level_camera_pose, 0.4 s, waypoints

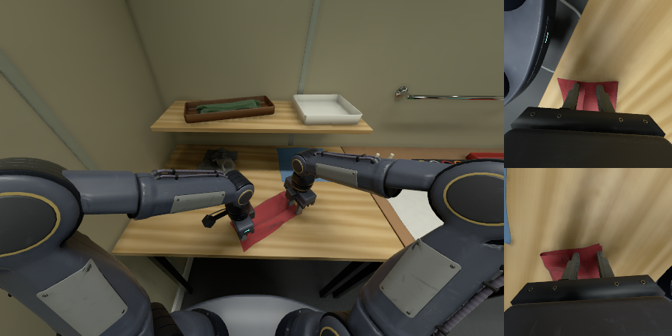R 160 535 370, 0 100 0, 43 0 -90, 32. L -38 534 272, 0 100 0, -43 0 90, 32. Base. Head 0 42. Camera 549, 0 67 74, 100 0 0
R540634343500600500543500410032 L491634318500600500457500590032 B500500500 E500500

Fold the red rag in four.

R540631342500600500543500410032 L491630318500600500457500590032
